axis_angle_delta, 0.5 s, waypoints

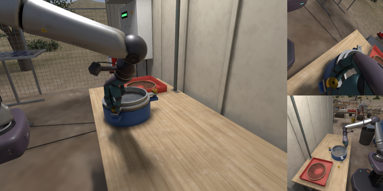R 440 -180 904, 0 0 -100, -8 100 0, 18, tips 16 30 124, 23 63 125, 7 64 125, -10 43 56, -22 42 51. Base. Camera 243 -674 1162, 50 77 -39, 83 -56 -4

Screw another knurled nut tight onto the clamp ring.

position: 0.1 0.0 0.0; rotation: 0.00 0.00 -1.00 67.1; gripper: 0.4; thumb: 0.1 2.1 -0.7; index: -0.2 -1.0 -0.3; middle: -0.1 -1.0 -0.4; ring: 0.0 0.0 0.0; little: 0.1 -0.1 0.0
base: 0.0 -0.1 0.0
